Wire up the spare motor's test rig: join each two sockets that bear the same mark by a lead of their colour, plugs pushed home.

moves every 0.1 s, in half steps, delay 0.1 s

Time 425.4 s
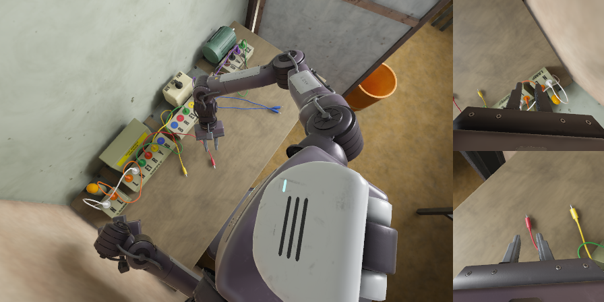C575 R499763319509587451402500482030e557668354 L431724243483598512403485483023e511700189

hold
hold
R503508490503496500500
R503518480504492501500
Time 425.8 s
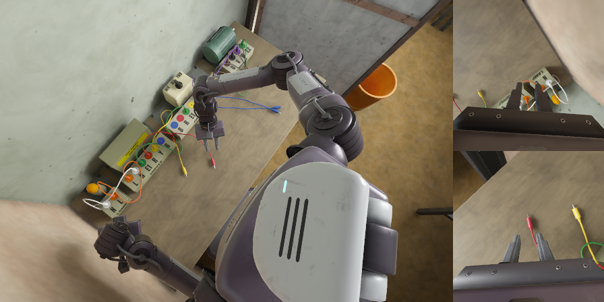C575 R499763319510587451402500480030e556668354 L431724243483598512403485483023e511700189

R503528467506488502500
R503538460508486503500
R503544460508486503500
R503546470506490502500
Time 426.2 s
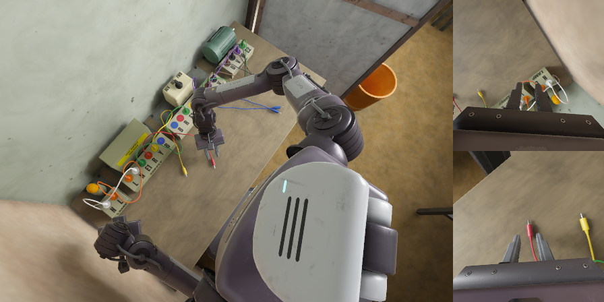C575 R500771311513589457404500471030e553672351 L431724243483598512403485483023e511700189

R503538482503494500500
R502528491
hold
R503504500
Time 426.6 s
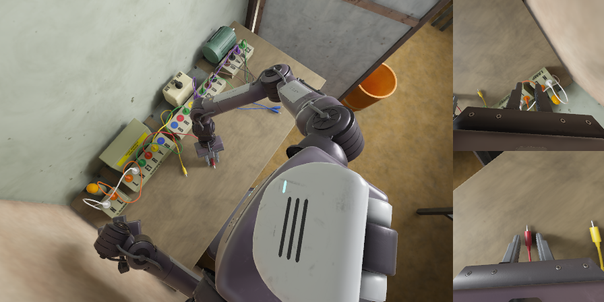C575 R500777309515590458405501468030e550675348 L431724243483598512403485483023e511700189

R503502500502500501470
R501502498
hold
hold
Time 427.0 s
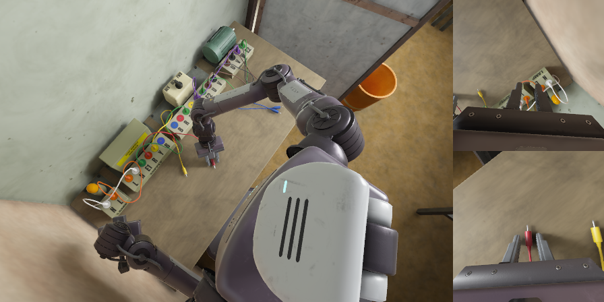C575 R500777308514590459405500468029e550675348 L431724243483598512403485483023e511700189

hold
hold
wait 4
R500500500
hold
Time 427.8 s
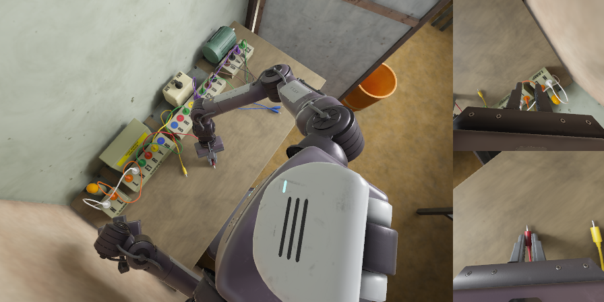C575 R500777309514590459405500468012e550675348 L431724243483598512403485483023e511700189

hold
R500502497
hold
R501498498e498492506
R503484500
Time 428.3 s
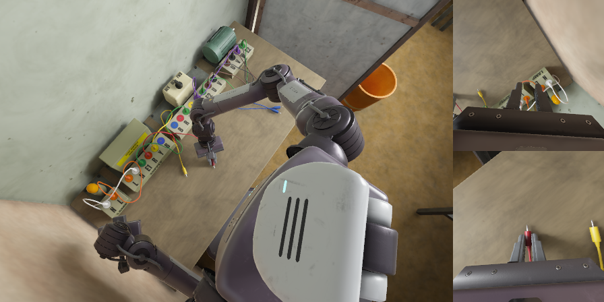C575 R499777308514590459405500468012e550674348 L431724243483598512403485483023e511700189

R500468503502500504500
R496446509507498513500
R496430515513494523500
R500430523518492536500
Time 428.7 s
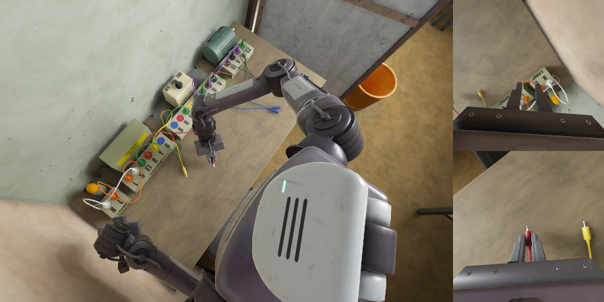C575 R499767310508592463406495467012e558668354 L431724243483598512403485483023e511700189

R504438528519492547500
R503444530521490551500
R499450532526490552500
R489458532530490550500
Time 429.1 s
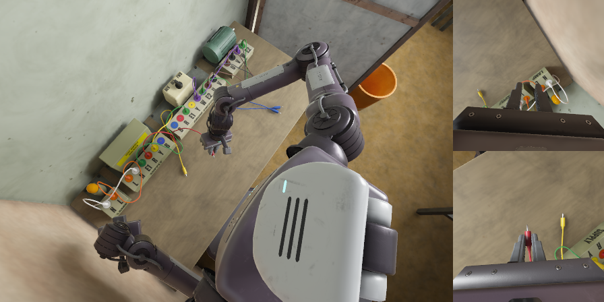C575 R499754317477595478415469457012e582657358 L431724243483598512403485483023e511700189

R477466533535490547500
R459478537542492540500e529486495
R446490542547492534500e499510494
R442496546552492524500e482528494
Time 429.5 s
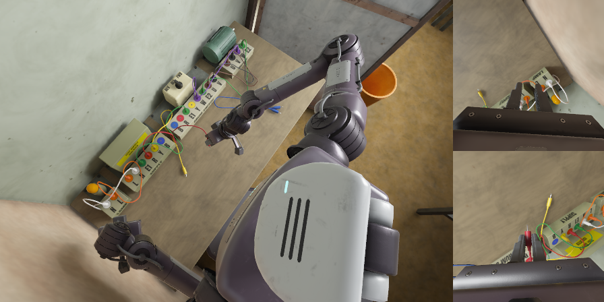C575 R492747325448585501431459440012e589654357 L431724243483598512403485483023e511700189

R447498550556496515500e470540493
R453496555558496509500e460542492
R457498560558496507500e453542492
R443502568553496510500e443542492
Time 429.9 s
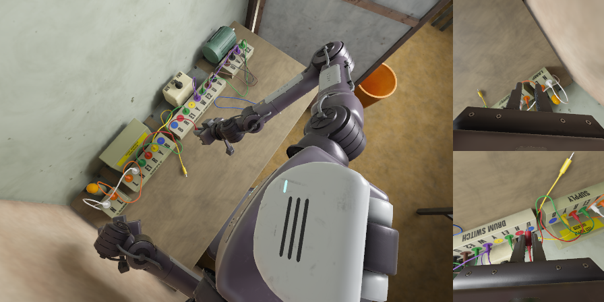C575 R481745337439572532438481424012e582662356 L431724243483598512403485483023e511700189

R431512573545496514500e434544487
R430528565535496514500e437542484
R438542551522496511500e443538479
R459544531512498507500e457530480
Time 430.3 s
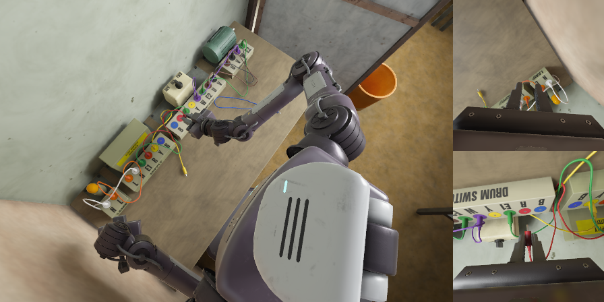C575 R467749352432554550441499420012e569671352 L431724243483598512403485483023e511700189

R480536513
R492522501
hold
hold
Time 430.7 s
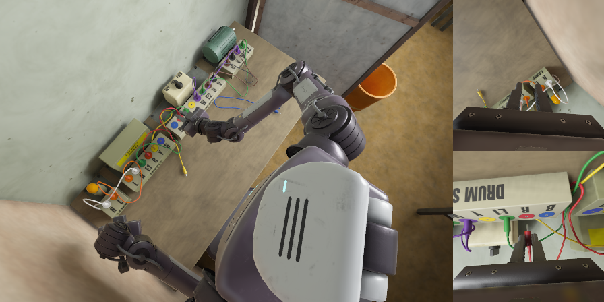C575 R463755356431551551441501419012e565674350 L431724243483598512403485483023e511700189

hold
hold
R503510500499500502500
R504516498
R504518498
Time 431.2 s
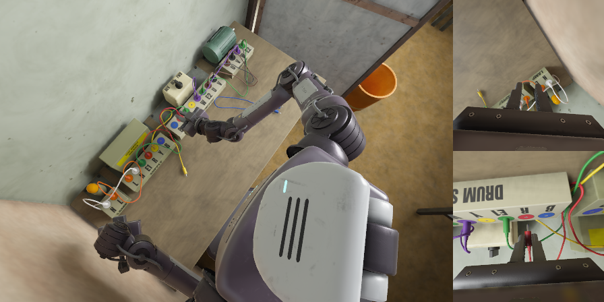C575 R463757356430551551441500419012e565675349 L431724243483598512403485483023e511700189

R504516498
R501514498
R501514498
R501514498
